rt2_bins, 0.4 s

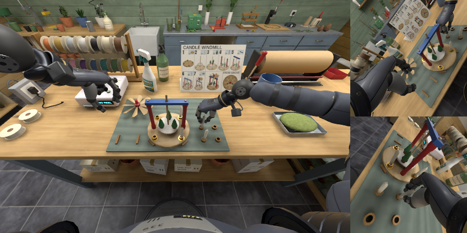R 491 -164 72, 0 0 -100, 31 95 0, 6, tips 15 36 124, 24 57 125, 7 55 125, -10 40 65, -22 39 58. L 429 201 260, 0 0 -100, -87 49 0, 39, tips 15 -20 125, 24 -74 125, 6 -74 126, -10 -40 66, -22 -39 60. Base. Head -3 49. Camera 129 -4 523, 66 -3 -75, -5 -100 0

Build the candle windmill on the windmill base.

0 128 128 138 128 128 128 255 128 128 128 128 128 128 128 128 128 128 129 126 128 129 126 128 128 128 128 128 128 152 128 128 128 128 128 128 128 128 128 128 128 128 128 128 128 128 128 128 128 128
